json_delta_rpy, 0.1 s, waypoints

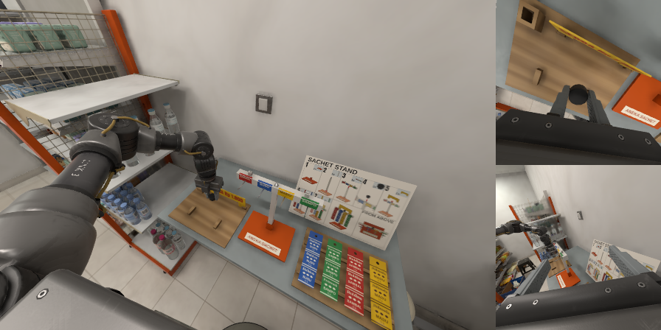R 428 -404 447, 61 79 -7, 79 -61 -3, 110. L 551 329 130, 2 0 -100, 4 -100 0, 33. Base. Head 17 40. Camera 131 26 733, 73 23 -64, 30 -95 0

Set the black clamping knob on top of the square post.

{"right": {"position": {"x": 0.4, "y": 0.2, "z": -0.4}}, "left": {"position": {"x": -28.6, "y": -38.4, "z": 98.6}, "rotation": {"roll": -0.3, "pitch": 0.6, "yaw": 15.4}, "grip": 0.00}, "base": {"forward": 0.8, "left": 0.0, "turn_left": 0.0}}
